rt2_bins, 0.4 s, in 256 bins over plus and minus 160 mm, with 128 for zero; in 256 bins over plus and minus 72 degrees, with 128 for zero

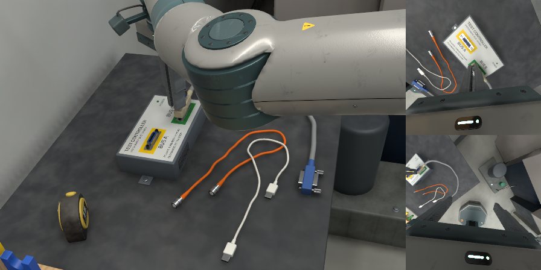R 673 88 388, 0 0 -100, 0 -100 0, 128. L 721 477 98, 0 0 -100, 97 24 0, 7. Camera 47 727 622, 69 -31 -65, -47 -88 -8

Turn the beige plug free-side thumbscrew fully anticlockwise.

0 128 128 128 128 128 128 0 128 128 128 128 129 142 255
